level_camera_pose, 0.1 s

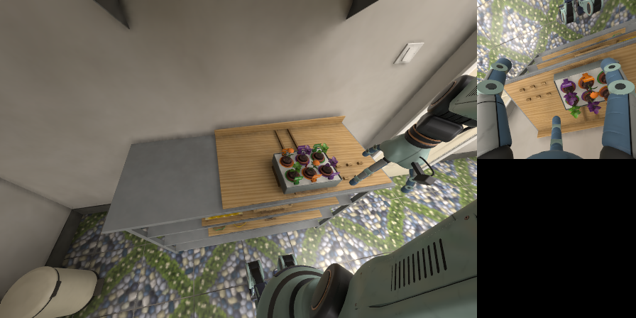R 423 419 266, -1 100 1, -77 -1 64, 142, tips 0 -83 146, 71 41 147, -71 41 147. Base. Camera 668, 0 79 61, 100 0 0
R606605317499600501423499564142t500500500i500500500m500500500 B500500500

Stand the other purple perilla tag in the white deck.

R607603314499600500417500556142t500501500m501500500
